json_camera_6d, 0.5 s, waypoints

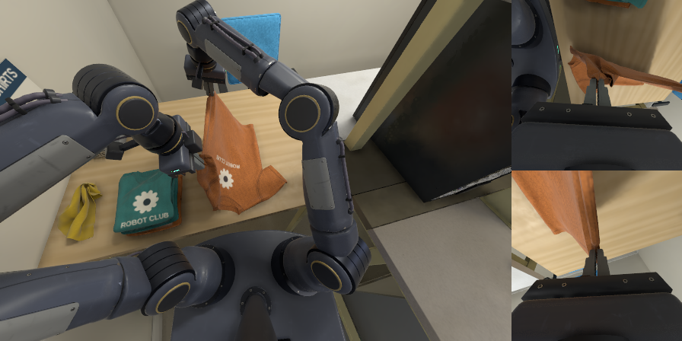R -157 -272 588, -14 21 97, -99 -5 -13, 3. L -143 -17 426, 14 32 94, -22 -91 34, 3. Base. Head -5 58. Camera 586, 0 -53 -85
{"right": {"position": [-0.157, -0.272, 0.588], "rotation": [-0.020, 0.977, -0.214, -0.990, -0.050, -0.134], "gripper": 0.003}, "left": {"position": [-0.143, -0.017, 0.426], "rotation": [-0.965, 0.257, 0.054, -0.224, -0.912, 0.344], "gripper": 0.003}, "base": [0.000, 0.000, 0.000], "head": [-0.086, 1.013]}

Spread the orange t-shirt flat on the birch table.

{"right": {"position": [-0.111, -0.333, 0.546], "rotation": [-0.168, 0.981, -0.098, -0.970, -0.182, -0.159], "gripper": 0.000}, "left": {"position": [-0.131, -0.077, 0.382], "rotation": [-0.961, 0.241, 0.134, -0.206, -0.950, 0.235], "gripper": 0.000}, "base": [0.000, 0.000, 0.000], "head": [-0.086, 1.013]}
